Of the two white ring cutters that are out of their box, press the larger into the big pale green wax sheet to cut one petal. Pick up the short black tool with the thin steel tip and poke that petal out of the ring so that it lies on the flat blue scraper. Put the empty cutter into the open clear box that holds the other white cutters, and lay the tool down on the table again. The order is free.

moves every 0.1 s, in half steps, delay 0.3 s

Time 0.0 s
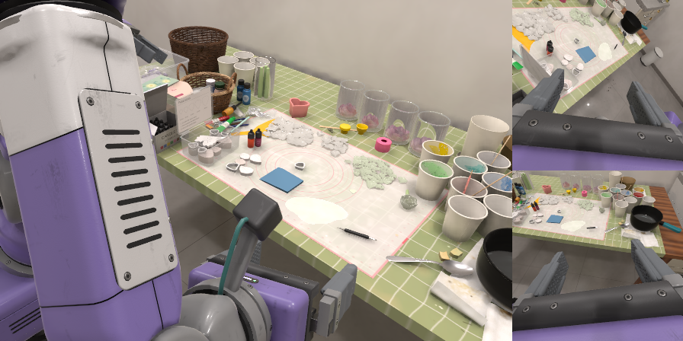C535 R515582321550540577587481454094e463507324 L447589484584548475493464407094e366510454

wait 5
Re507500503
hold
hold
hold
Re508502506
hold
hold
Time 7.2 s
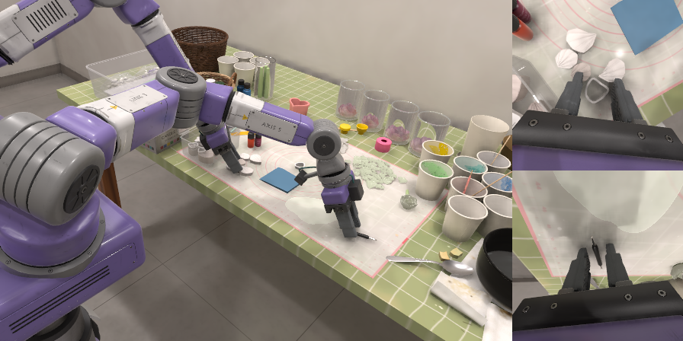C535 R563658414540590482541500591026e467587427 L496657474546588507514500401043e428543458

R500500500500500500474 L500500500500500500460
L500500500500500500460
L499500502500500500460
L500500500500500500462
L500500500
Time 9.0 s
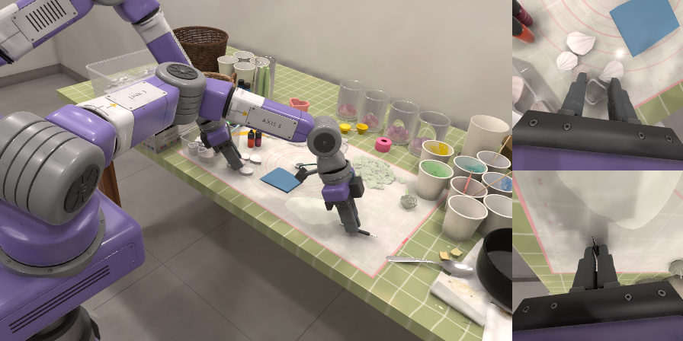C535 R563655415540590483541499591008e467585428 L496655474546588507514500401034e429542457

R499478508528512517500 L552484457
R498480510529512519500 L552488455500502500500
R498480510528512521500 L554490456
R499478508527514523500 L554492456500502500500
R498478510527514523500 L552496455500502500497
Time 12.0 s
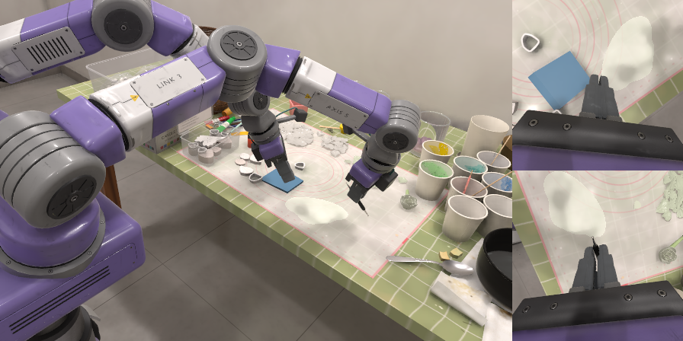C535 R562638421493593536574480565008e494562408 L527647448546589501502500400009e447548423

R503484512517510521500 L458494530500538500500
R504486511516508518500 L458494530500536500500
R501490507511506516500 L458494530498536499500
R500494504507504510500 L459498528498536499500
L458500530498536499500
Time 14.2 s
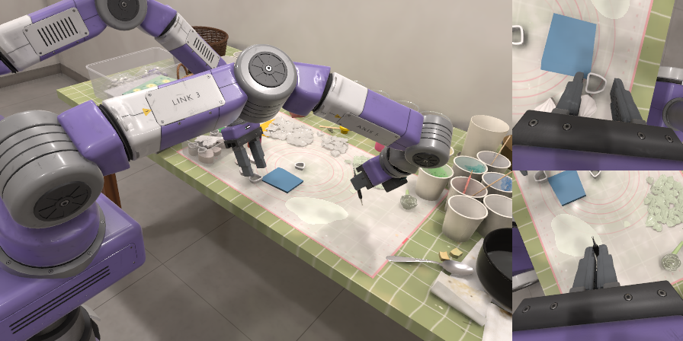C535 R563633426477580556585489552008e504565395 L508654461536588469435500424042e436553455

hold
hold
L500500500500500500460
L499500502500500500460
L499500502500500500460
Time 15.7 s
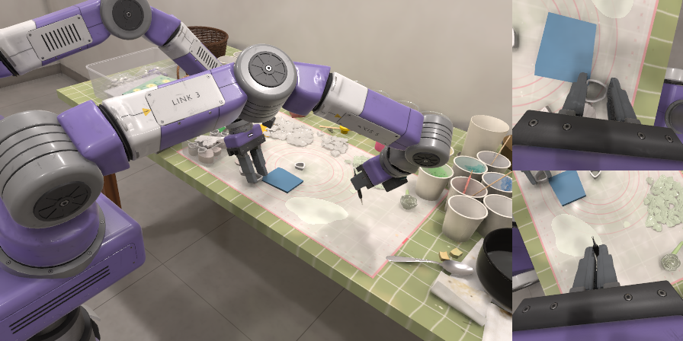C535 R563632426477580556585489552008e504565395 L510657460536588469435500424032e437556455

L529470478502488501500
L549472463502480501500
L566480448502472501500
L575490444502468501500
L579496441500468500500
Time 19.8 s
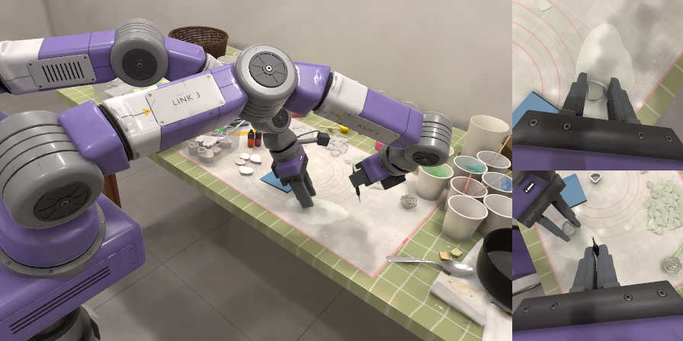C535 R562631428475578557586491551008e504565395 L540654438547587488475500403032e451564427

R453478562515504531500 L465500570495510482500
R452486564514504532500 L467506564495510482500
R454496565514504532500e497524512 L476510550495508487500
R455504563514502532500e494534513 L484510530497504492500
R455512561512502532500 L494506513
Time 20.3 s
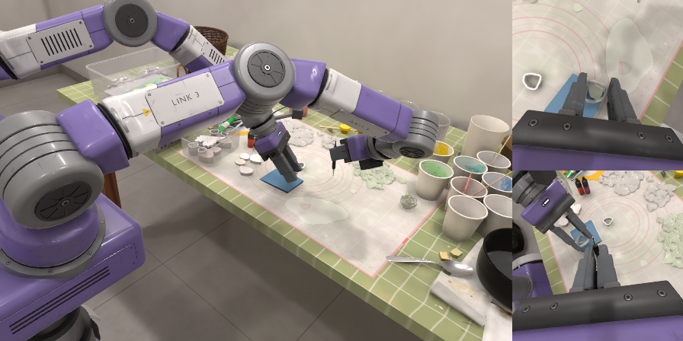C535 R550624443459561568589508546008e503564397 L531649455558579479466500406033e440557450

R458518556510502526500 L498502504
R465526546507500518500
R469534535504500511500
R479536519502500505500 L500500500
R487532505
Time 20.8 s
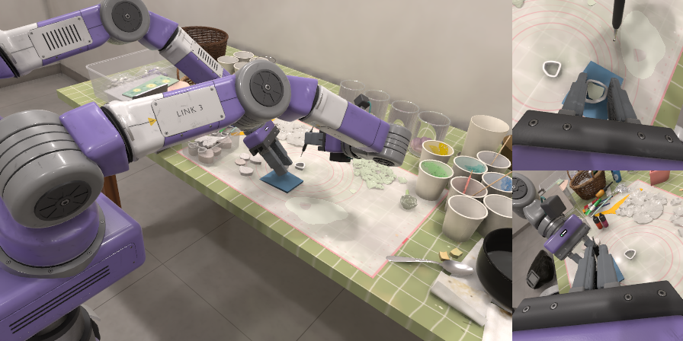C535 R537625460446539575584528546008e502573400 L527651462562574475463500407033e435561460

R492524499
R495516498
hold
hold
R500500500
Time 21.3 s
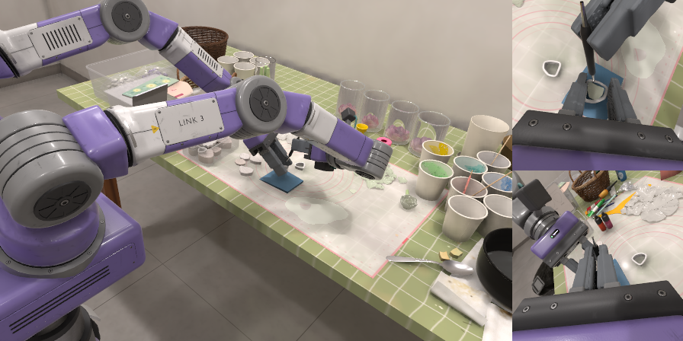C535 R532634465444534576582532547008e501579402 L527651462562574475463500407033e435561460

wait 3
R498506499500500500490 L500500500500502500490
R496512500
R494518499 L500500500500500500500
R494522499 L500500500
R495522498
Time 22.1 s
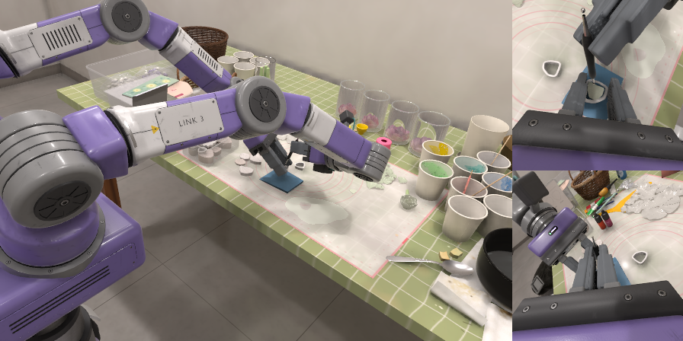C535 R531635465444534575583532547008e501579402 L527651462562574475462500407033e435561460

R495518498e496512505
R496512500e493508506
R496508500
hold
R500502500
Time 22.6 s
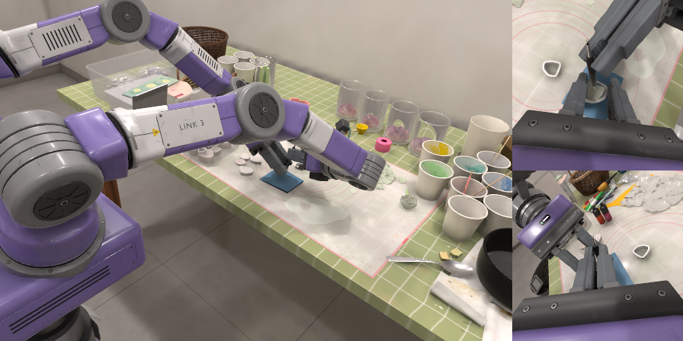C535 R530640464444534575583532547008e501582403 L527651463562574475462500407032e435561460

hold
hold
hold
hold
hold
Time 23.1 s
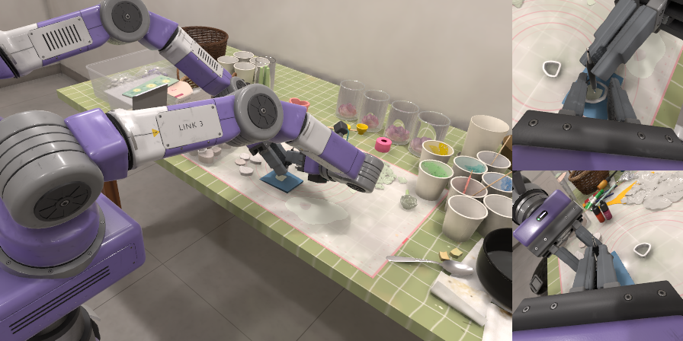C535 R529642464444534575583532547008e500583403 L527651462562574475462500407032e435561460

L501500498
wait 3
R504490502500502500507 L500500500500500500507
R506478501 L499500502
R513464501 L495498502
R517456501499498497500 L487494505
R518460493493498490500 L473488512499496502500
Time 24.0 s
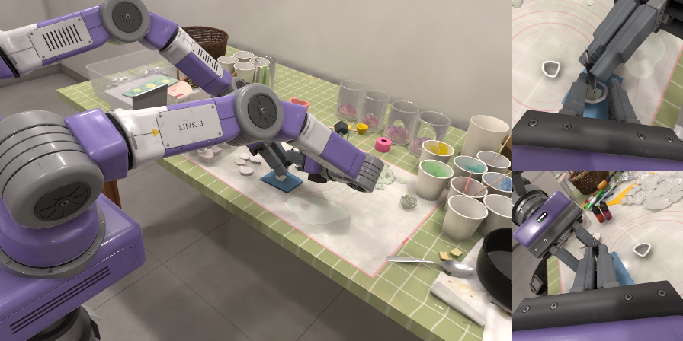C535 R530641465445534576583532546008e500582403 L528651462562574475462500408032e435561460

R518474484488498484500 L461482518498494504500
R519488476484498477500 L459478523499486508500
R521500468480496471500e480466520 L463478525498476514500
R522506466478496471500e478468521 L468478523497470516500
R522508466478496471500e479470517 L470480524497468516500
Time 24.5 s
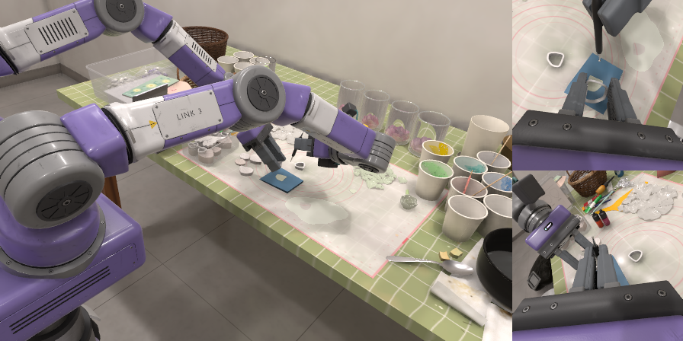C535 R534631463447542573584528545008e500574403 L522649465562575476464499407033e431556463

R521510463478494471500e479474517 L470482524498468514500
R521510463475494472500e479478519 L470482524500466515500
R522510464475494472500e479482519 L467482525500464515500
R522512464475492472500e476488520 L467484525501464513500
R522512464475492473500e473494521 L468486527501464512500
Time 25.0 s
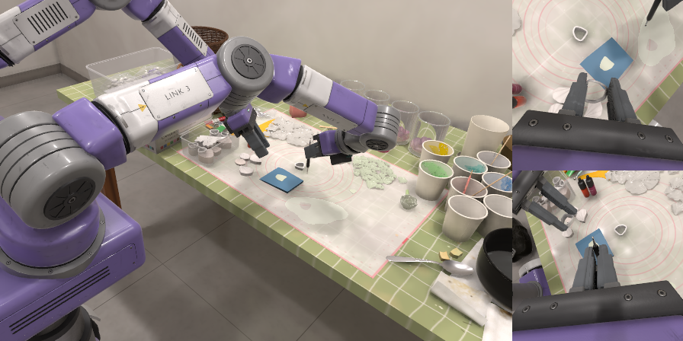C535 R540633454459568561588513545008e495565408 L513643472556582490492494401033e430543457

R522514464475492473500 L466488527500466509500
R521516463475492473500 L466488527500464509500
R520516465475492473500 L464490528502464510500
R522516464474490475500 L465492526503464508500
R522516464473490477500 L465494526504464506500
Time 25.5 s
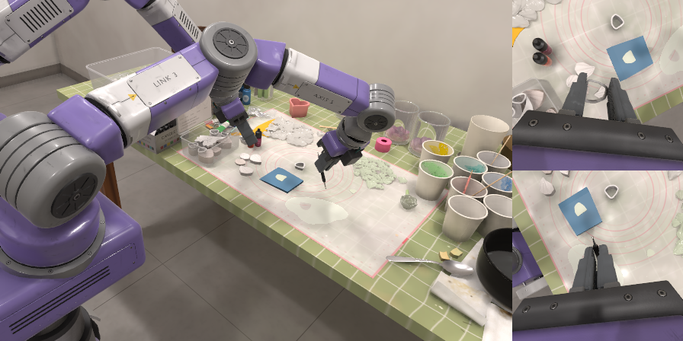C535 R546636443477589540587501549008e489562413 L503638479547588508526494404033e432534444

R522518466473492477500e472520523 L464494528505464504500
R522518466473492477500e470526524 L464496528507464505500
R521518463471490476500 L464498528507464503500
R522518466471490476500 L464500528505464502500
R519518467470490478500 L464502528506464501500
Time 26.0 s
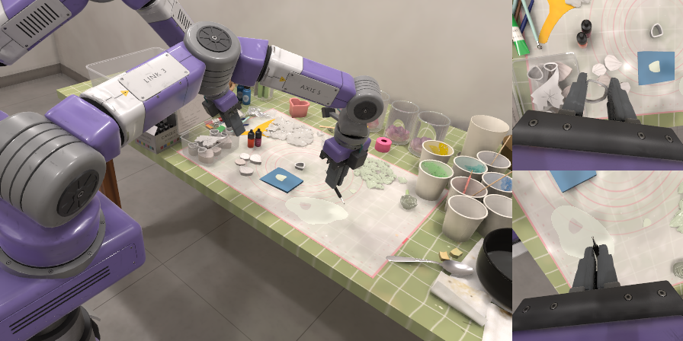C535 R552640433497599515582494558008e482565419 L493636486536590524558499419033e435531432

R519518467469490480500 L465504526506468501500e524524460
R521520468469490480500 L465504524506478501500e517518477
R520520469471492481500 L468506523504488502500
R517518471476494485500 L477506518502494501500
R514518473481494489500e489540504 L486504511
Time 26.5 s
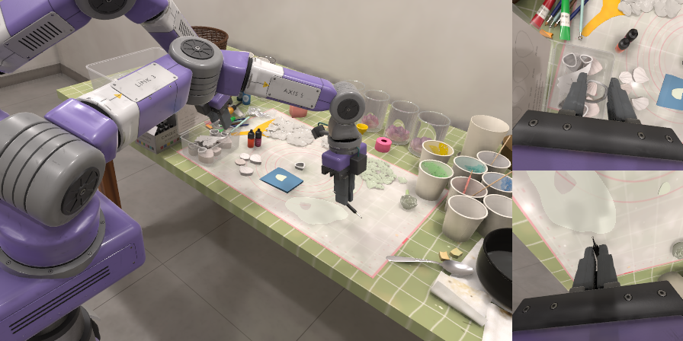C535 R558645424518598488574495567008e475573424 L483636494523589539582504443033e441536421

R512514479488496493500 L494502504
R507510488
hold
hold
R500502500
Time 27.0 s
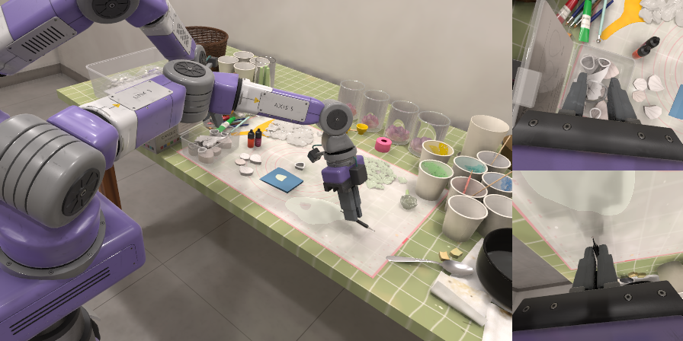C535 R563650416531590470570500572008e471583426 L478637498520588542585505448033e441536422

hold
L500502500
R500506500 L500510500
R500512500 L500522500
R500520500 L500536500
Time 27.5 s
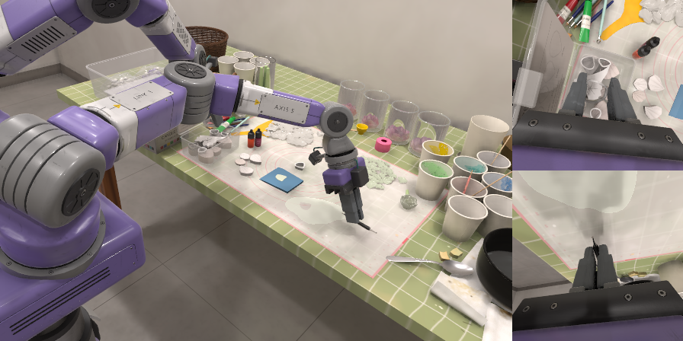C535 R563651416531590470570500572008e472584426 L478637498520588542585505448033e441536422

R500526500 L500546500
R500524500 L500544500
R500520500 L500534500
R498512499 L500520500
R498506499498500499510 L500510500500500500510
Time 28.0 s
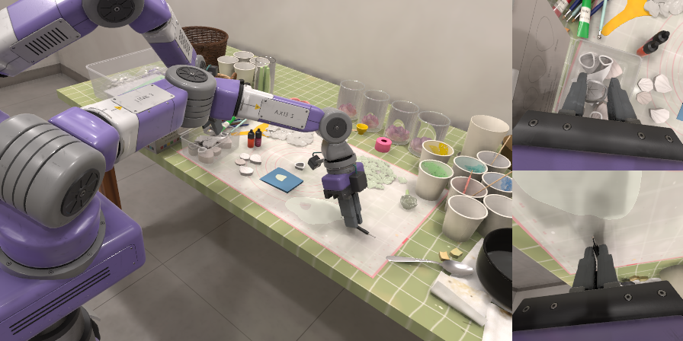C535 R563655416531590470570500572008e472586425 L478644498520588542585505448033e442539426

R500502500498500499509 L500504500500498500508
R502502501500500500500
hold
hold
hold
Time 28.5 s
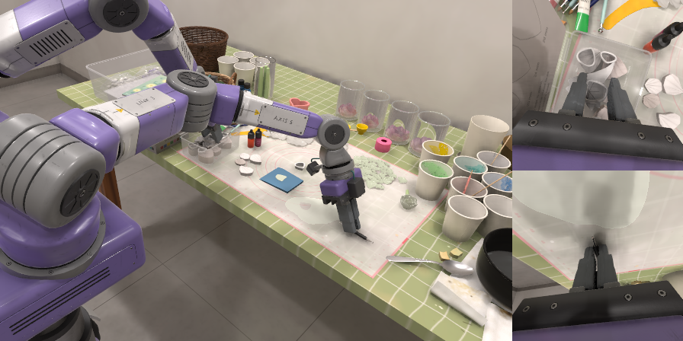C535 R563658416532590469570500572008e472588425 L478650498520588543585505448033e443542429

hold
hold
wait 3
R500490500 L499490497
R498480499 L498476495
R495462498 L497454492
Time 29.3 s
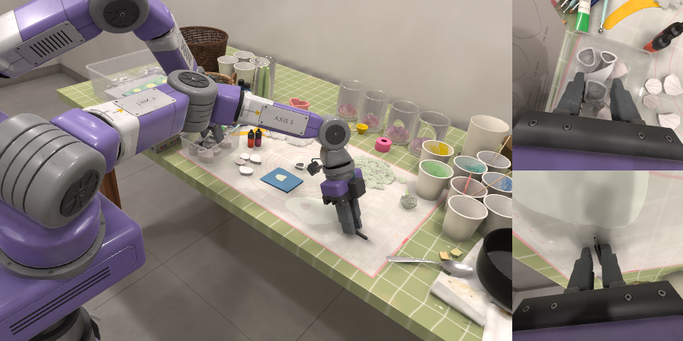C535 R563658416532590469570500572017e472587425 L478650498520588543586505449041e443542428

R491448496e485474509 L496438489
R483434490e475464513 L491428485
R473428486e469458517 L489422480
R470428484e466456513 L486420472e475460439
R472434485e469460510 L485420469500500500500e474466436
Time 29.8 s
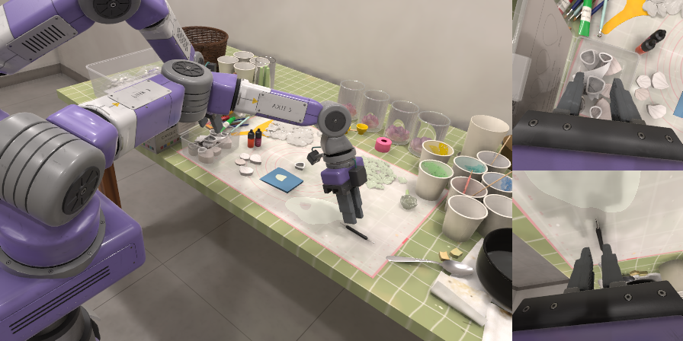C535 R562648415532590470570500572017e470583426 L477638496520588543585505448041e441537423

R479452488 L487440475
R486470492 L494462484
R493486497 L496484494
hold
L500500500
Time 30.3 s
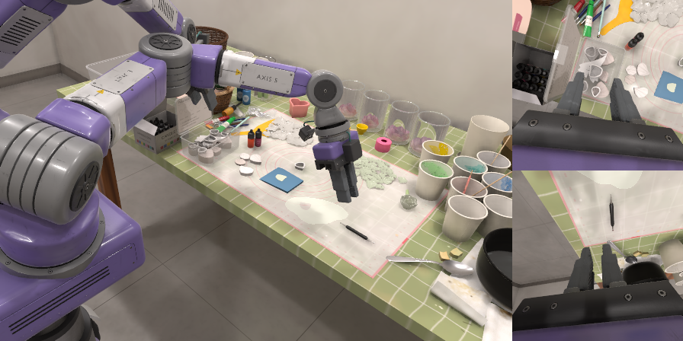C535 R555632411532590470570500572017e462572429 L473619489521588543585505448041e435526408

hold
hold
hold
hold
hold
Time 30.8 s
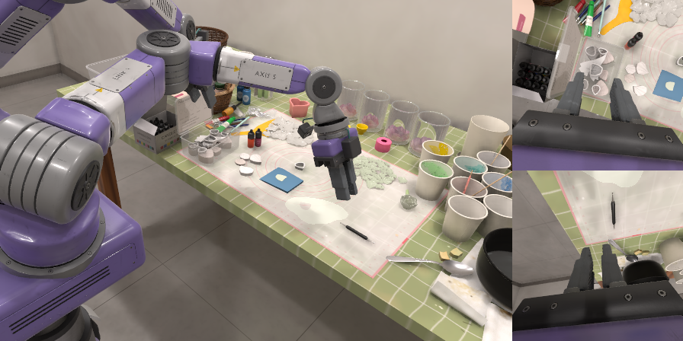C535 R554631411532590469570500572017e461571430 L473618488520588543585505448041e434526406

hold
hold
hold
hold
hold
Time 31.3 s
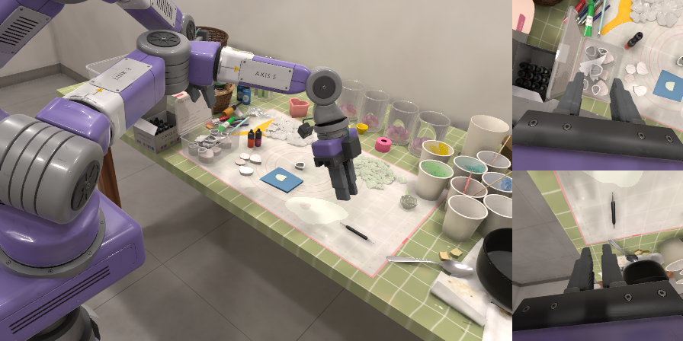C535 R554631411532590469570500572017e461571430 L473618488520588543585505448041e434526406

done
